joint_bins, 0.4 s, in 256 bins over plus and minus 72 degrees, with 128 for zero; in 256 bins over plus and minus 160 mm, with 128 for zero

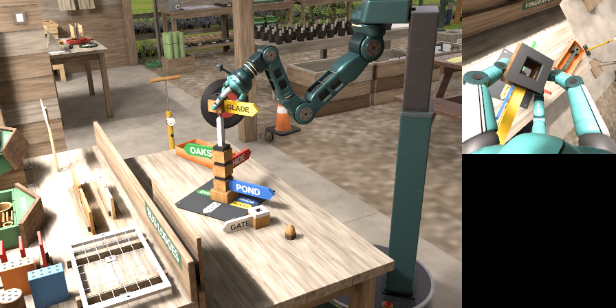R joints -36 44 114 3 -103 125, 561 266 401, 64 -14 -76, -21 -98 1, 45, tips 0 -60 155, 14 8 154, -14 8 154. Torso joints 636. Base. Camera -89 1878 892, 34 -86 -38, -94 -35 -5

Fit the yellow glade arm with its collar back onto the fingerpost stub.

127 124 127 126 132 129 52 128 128 128 128 128 128 128 128 128 128 128 128 128
